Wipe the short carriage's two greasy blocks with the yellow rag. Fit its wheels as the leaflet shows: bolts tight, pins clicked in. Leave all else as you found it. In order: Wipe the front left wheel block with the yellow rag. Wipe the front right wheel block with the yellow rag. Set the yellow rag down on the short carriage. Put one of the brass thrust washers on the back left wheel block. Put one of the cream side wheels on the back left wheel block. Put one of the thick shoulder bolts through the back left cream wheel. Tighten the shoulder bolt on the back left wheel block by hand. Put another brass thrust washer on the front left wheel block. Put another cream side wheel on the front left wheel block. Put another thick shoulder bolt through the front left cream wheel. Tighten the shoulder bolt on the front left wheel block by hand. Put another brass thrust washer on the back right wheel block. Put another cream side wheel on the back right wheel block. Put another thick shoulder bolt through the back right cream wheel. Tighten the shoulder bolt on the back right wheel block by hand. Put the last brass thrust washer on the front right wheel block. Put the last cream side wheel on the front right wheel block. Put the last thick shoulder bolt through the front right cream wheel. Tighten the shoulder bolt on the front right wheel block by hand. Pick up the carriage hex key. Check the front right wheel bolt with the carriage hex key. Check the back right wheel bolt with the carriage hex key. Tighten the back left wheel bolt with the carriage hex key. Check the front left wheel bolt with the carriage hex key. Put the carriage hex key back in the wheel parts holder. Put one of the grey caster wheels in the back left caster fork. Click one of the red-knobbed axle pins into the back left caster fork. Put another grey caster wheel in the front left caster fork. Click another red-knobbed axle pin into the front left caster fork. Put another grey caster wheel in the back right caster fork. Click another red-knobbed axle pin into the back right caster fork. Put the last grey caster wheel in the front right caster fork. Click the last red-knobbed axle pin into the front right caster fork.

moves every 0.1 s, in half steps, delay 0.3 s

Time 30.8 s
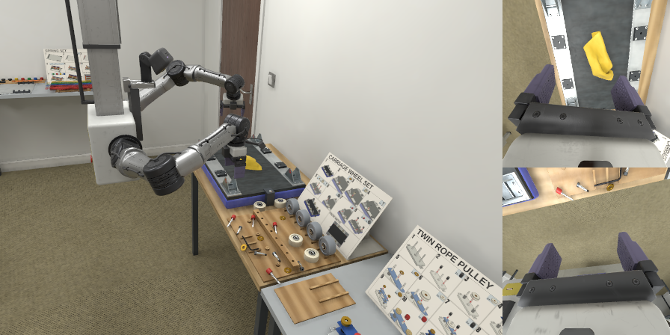C528 R497654544500600500539500408094e445630485 L487644677495593537599500512094e417603698

R500460500e500460500 L500458500e500460500
R500460500e500460500 L500460500e500460500
R500460500e500460500 L500460500e500460500
R500462500e500462500 L500462500e500462500
R500464500e500462500 L500464500e500462500
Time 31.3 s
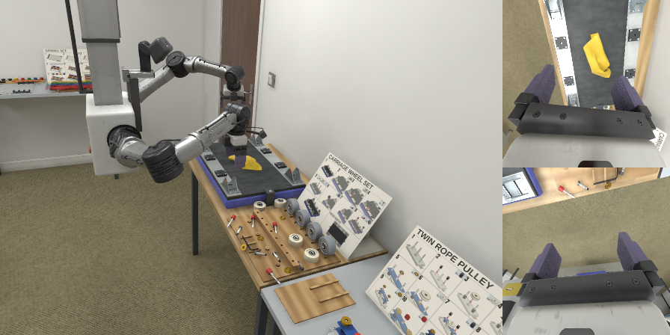C528 R497643544500600500539500408094e444619485 L487633677495593537599500513094e417592698

R500470500e500466498 L500472500e502464502
R500482500e500476498 L500484498e502474502
R500496500
hold
hold
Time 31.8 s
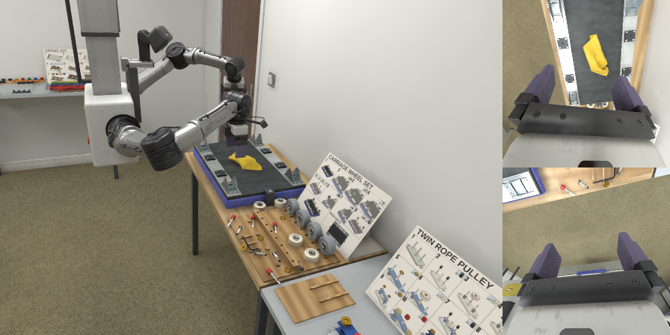C528 R497634544500600500539500408094e444609484 L487624677495593537599500513094e417581699

hold
hold
L500498500 B500499498
B500497491
B500493480
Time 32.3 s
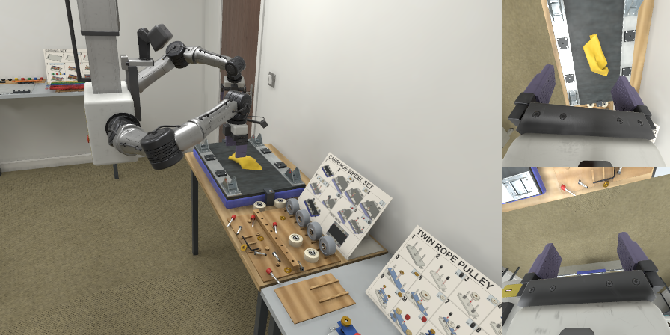C528 R497634544500600500539500408094e444608484 L487624677495593537599500513094e417580699

L500500498 B500490470
B501486460
B501483451
B502479443
B503477436
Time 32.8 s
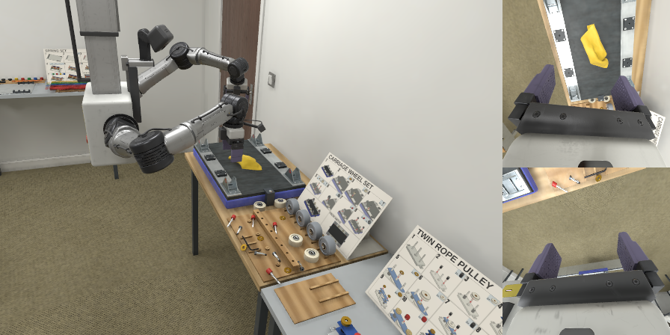C528 R494634534500600500534500406094e439608478 L491623668497593537600500507094e423580693

B504475430
B506473426
B508472422
B510472421
B512472420
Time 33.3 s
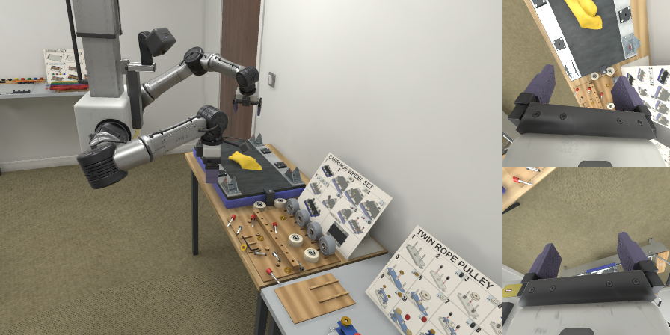C528 R477634492500600500509500400094e413608453 L508623622506593537598501482094e445580667

B513473420
B514475422
B515477426
B515480431
B515483437
